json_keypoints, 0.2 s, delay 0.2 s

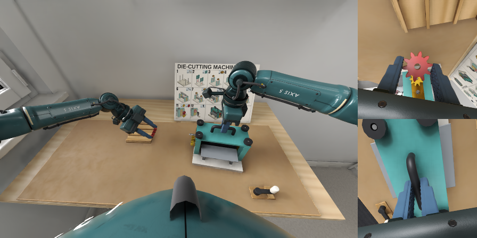R 447 -155 162, 0 0 -100, 99 -14 0, 11. L 487 137 82, -1 -67 -74, 92 -30 26, 43. Base. Camera 111 2 539, 71 2 -71, 3 -100 0
{"right": {"points": [447.4, -154.6, 282.4, 431.5, -153.0, 162.4, 462.5, -157.4, 162.3]}, "left": {"points": [488.1, 217.6, 171.2, 515.8, 128.0, 90.0, 457.8, 146.8, 73.9]}, "base": [0.0, 0.0, 0.000]}

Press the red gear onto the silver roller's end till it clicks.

{"right": {"points": [447.3, -154.6, 282.4, 437.1, -153.0, 162.4, 456.9, -155.8, 162.3]}, "left": {"points": [485.0, 141.0, 154.6, 498.2, 33.0, 97.6, 445.8, 41.2, 94.7]}}
